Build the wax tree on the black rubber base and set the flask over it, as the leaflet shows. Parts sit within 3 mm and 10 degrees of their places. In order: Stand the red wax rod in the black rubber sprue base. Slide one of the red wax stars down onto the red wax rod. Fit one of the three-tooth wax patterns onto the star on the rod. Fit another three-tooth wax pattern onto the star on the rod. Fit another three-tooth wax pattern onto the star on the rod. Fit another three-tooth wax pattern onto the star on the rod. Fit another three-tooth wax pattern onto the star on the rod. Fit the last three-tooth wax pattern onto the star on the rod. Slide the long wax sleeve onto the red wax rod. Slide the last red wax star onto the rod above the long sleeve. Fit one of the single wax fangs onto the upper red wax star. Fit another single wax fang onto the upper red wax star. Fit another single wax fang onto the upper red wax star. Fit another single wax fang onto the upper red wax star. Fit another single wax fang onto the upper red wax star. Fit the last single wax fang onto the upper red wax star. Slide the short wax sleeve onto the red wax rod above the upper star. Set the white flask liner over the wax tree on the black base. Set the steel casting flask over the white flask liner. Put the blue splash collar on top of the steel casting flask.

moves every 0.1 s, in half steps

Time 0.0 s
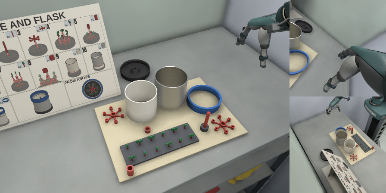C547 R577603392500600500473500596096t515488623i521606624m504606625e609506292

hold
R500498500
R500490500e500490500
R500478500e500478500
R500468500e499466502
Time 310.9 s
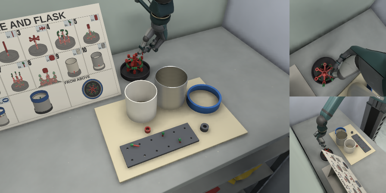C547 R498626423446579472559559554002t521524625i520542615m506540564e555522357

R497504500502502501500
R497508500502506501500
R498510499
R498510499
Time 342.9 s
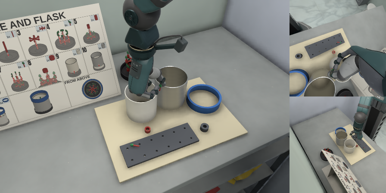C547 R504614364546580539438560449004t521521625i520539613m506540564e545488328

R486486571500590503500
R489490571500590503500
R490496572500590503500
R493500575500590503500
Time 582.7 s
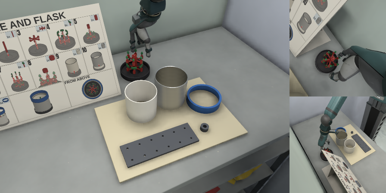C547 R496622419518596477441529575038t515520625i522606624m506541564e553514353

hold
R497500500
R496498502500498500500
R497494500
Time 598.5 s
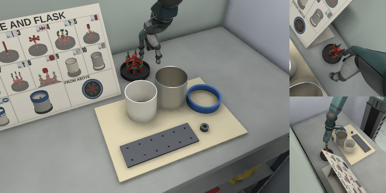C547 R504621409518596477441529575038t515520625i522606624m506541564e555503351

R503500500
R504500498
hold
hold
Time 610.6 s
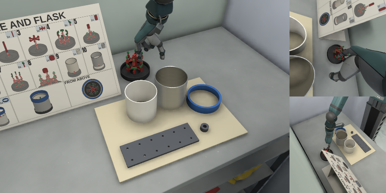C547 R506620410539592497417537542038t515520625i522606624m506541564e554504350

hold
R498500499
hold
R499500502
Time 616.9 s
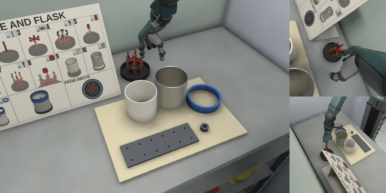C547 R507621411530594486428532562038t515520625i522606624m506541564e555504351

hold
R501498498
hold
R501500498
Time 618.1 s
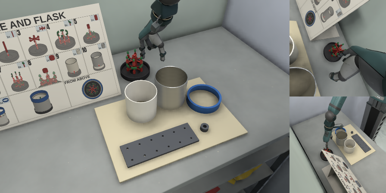C547 R507621411530594486428532562038t515520625i522606624m506541564e555504351

hold
hold
hold
hold
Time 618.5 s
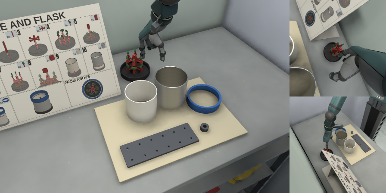C547 R507621411530594485428532562038t515520625i522606624m506541564e555504351

hold
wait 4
R502500501
R503500503
R503500503
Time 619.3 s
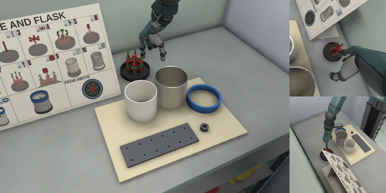C547 R507621411530594486428532562038t515520625i522606624m506541564e555504351

R503500503
hold
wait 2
R500498497
hold
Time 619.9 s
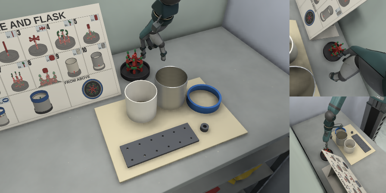C547 R508621411530594486428532562038t515520625i522606624m506541564e556503351

R500498497
R500500497
hold
R500500497
R500500497
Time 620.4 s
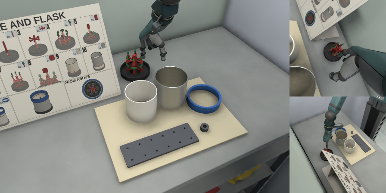C547 R507621411530594486428532562038t515520625i522606624m506541564e556503351

hold
hold
R501500498
hold
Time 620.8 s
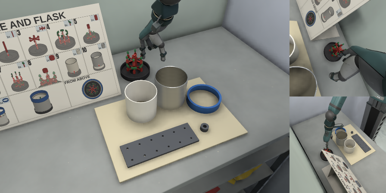C547 R507621410530594486428532562038t515520625i522606624m506541564e555503351

R501500498
R501500498
R503500497
hold
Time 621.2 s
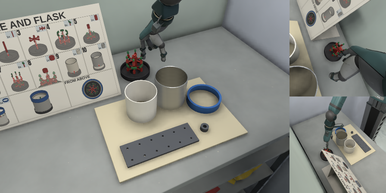C547 R508621410530594485428532562038t515520625i522606624m506541564e556503351

R500500497
hold
R500500497
R501500498500498500500
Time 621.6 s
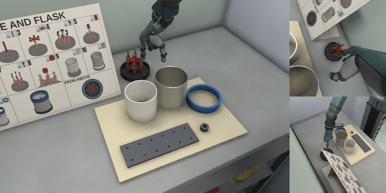C547 R508621409530594485428532561038t515520625i522606624m506541564e556502351

R501500498
R500500497
hold
hold
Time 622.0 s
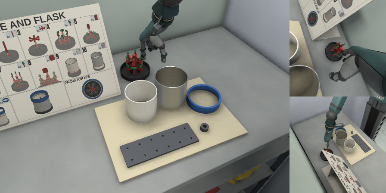C547 R508621409530594486428532561038t515520625i522606624m506541564e555502350

R501498498
R500500497
R500500497
R500500497
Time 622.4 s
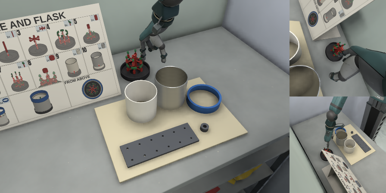C547 R508621408530594486427532561038t515520625i522606624m506541564e555502350

hold
hold
R500500497
hold
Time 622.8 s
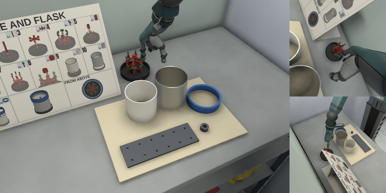C547 R508621408530594486427532561038t515520625i522606624m506541564e555502350

hold
hold
R503498500
R504500498
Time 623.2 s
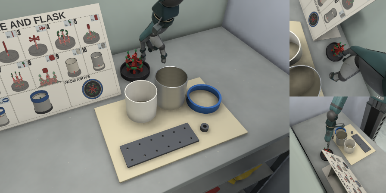C547 R508621408530594486427532561038t515520625i522606624m506541564e555501350

R506500499
R503500505
R504500511500502500500
R501500514
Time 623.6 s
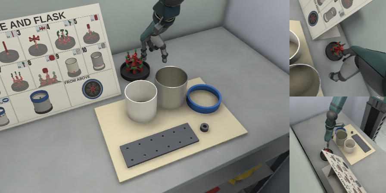C547 R509621409530594486428532561038t515520625i522606624m506541564e556502350

R499500514
R498500509
hold
hold
hold
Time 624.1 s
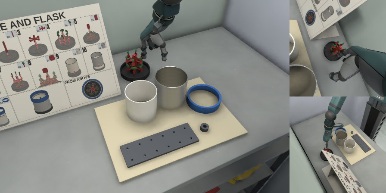C547 R508621411530594486428532562038t515520625i522606624m506541564e556503351

R501500496
R500500490
R500500484500498500500
R500500484
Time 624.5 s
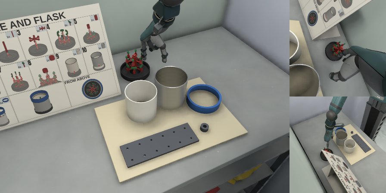C547 R508621408530594486428532561038t515520625i522606624m506541564e556502350

R499500486500498500500
R495500488500498500500
R490500490500498500500
R489500491500498500500
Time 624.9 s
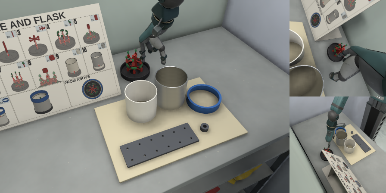C547 R507621406530594486427532560038t515520625i522606624m506541564e555501349

R488500493500498500500
R488500495500498500500
R490500500500498500500
R495500503
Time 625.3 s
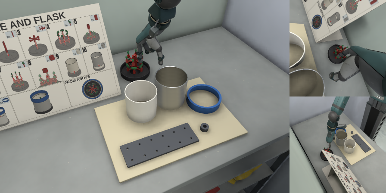C547 R505621405530594487426532559038t515520625i522606624m506541564e554501349

hold
R500498503
R500498503
R499500504
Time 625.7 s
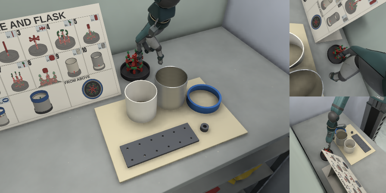C547 R505621406530594487426532559038t515520625i522606624m506541564e554502349

hold
hold
hold
hold
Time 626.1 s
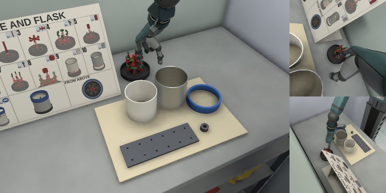C547 R505621406530594487426532559038t515520625i522606624m506541564e554502349

R499500502
hold
hold
hold
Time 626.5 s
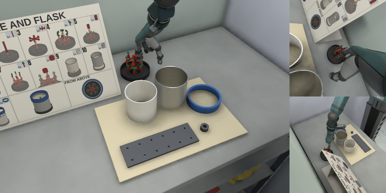C547 R504621406530594487426532559038t515520625i522606624m506541564e554502349

R499498502
hold
R499500502
hold
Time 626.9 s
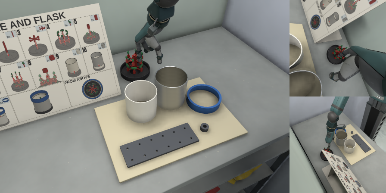C547 R504621407530594487426532559038t515520625i522606624m506541564e554502349

R499500502
hold
hold
hold
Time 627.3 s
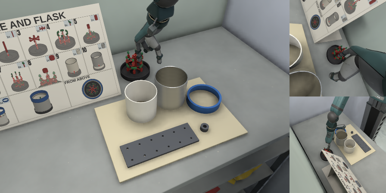C547 R504621407530594487426532559038t515520625i522606624m506541564e554503349

R499500502
hold
hold
R502500501
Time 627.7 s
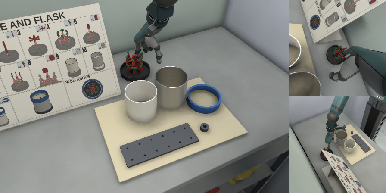C547 R504621407530594487426532559038t515520625i522606624m506541564e554503349

hold
hold
R499500502
hold
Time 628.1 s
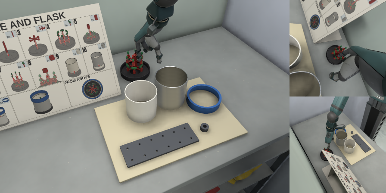C547 R504621408530594487426532559038t515520625i522606624m506541564e554503349

hold
hold
hold
hold
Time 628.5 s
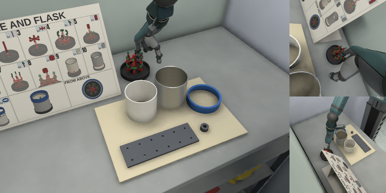C547 R504621408530594487426532559038t515520625i522606624m506541564e554503349

R498500499
R497500497
R497500497
R498500496
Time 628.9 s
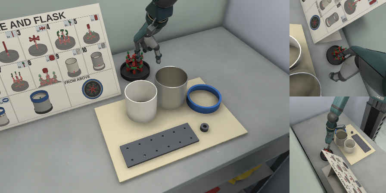C547 R503621407530594487426532559038t515520625i522606624m506541564e553503349

R502500494
R506498492
R511500493
R514500496
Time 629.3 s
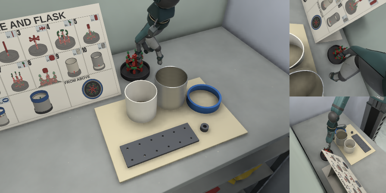C547 R505621406530594487426532559038t515520625i522606624m506541564e554502349

R517500498500502500500
R516498503
R513500506500502500500
R511500509500504500500
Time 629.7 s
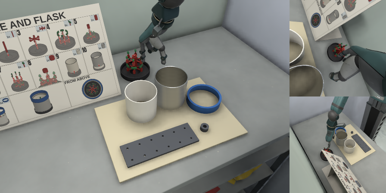C547 R508621406530594486427532560038t515520625i522606624m506541564e555501349

R508500512
R507500514500502500500
hold
hold
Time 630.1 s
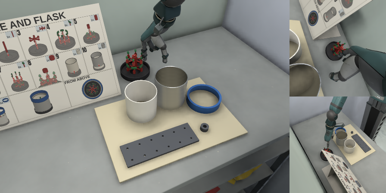C547 R509621408530594486428532561038t515520625i522606624m506541564e556501350

hold
R501500506
R501500511500502500500
R498500512
R497500510
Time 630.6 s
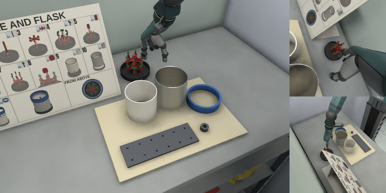C547 R509621410530594486428532562038t515520625i522606624m506541564e556502351

R495500509
R495500509
R497500503
R498500499
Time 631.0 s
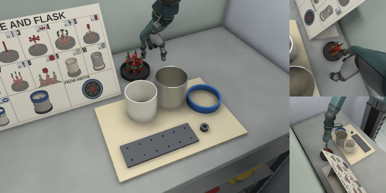C547 R508621411530594486428532562038t515520625i522606624m506541564e556504351

hold
R498500499
R498500499
R497500497500498500500
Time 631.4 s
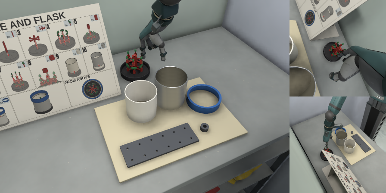C547 R507621411529594486428532562038t515520625i522606624m506541564e556503351

hold
R498498499
hold
hold
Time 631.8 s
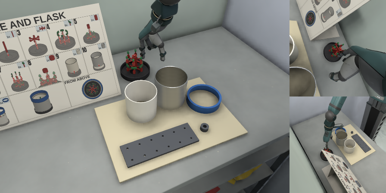C547 R507621411530594486428532561038t515520625i522606624m506541564e555503351

R501500498
hold
R501500498
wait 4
R503500500
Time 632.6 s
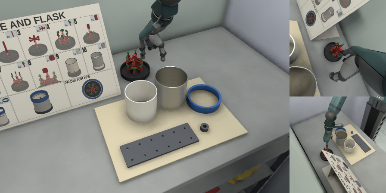C547 R507621410530594486428532561038t515520625i522606624m506541564e555503351

R504500501
R503500503500502500500
hold
hold
hold
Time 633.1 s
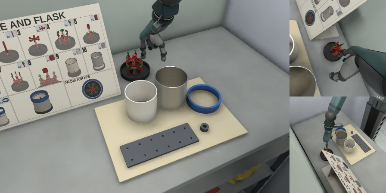C547 R508621411529594486428532562038t515520625i522606624m506541564e556503351

R501492498
R503484500
R502480501
R500478500
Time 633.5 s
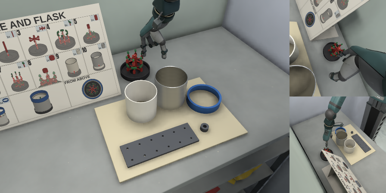C547 R508618411529594486428532562038t515520625i522606624m506541564e556501351

R497470500500498500500
R497466500501494498500
R487474503502480494500
R476490504503464490500
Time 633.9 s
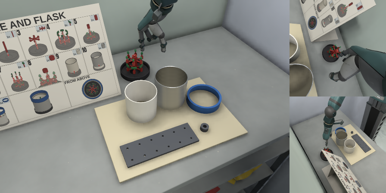C547 R506612411533594490423533555038t515520625i522606624m506541564e557498349

R462498508504448485500
R455498507504438483500
R457498506505440484500
R462500505505448488500
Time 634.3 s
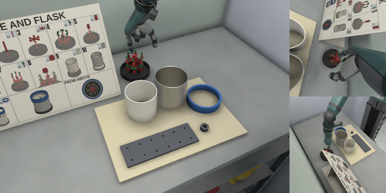C547 R498612413544589510412542521038t515520625i522606624m506541564e552506349

R473506504502464491500
R483512505501480496500
R493522502501492498500
R497526500
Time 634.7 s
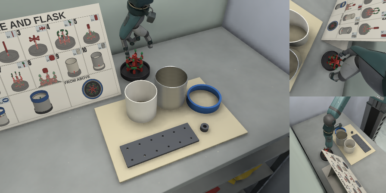C547 R495615414546587517411545509038t515520625i522606624m506541564e549512349

R498522499
R500518500
R500514500
R500510500
